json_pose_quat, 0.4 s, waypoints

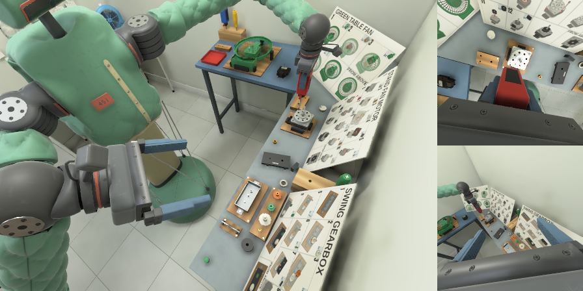R 695 -61 524, 38 79 -48, 90 -43 0, 110. L 609 549 229, 0 0 -100, 20 -98 0, 42. Camera 880 -112 824, -49 32 -81, 73 65 -18
{"right": {"position": [0.695, -0.061, 0.524], "rotation": [0.274, -0.726, -0.460, -0.432], "gripper": 0.110}, "left": {"position": [0.609, 0.549, 0.229], "rotation": [0.001, 0.995, 0.102, -0.001], "gripper": 0.042}}

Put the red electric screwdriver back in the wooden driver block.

{"right": {"rotation": [0.274, -0.725, -0.460, -0.433]}, "left": {"position": [0.609, 0.549, 0.239], "gripper": 0.031}}
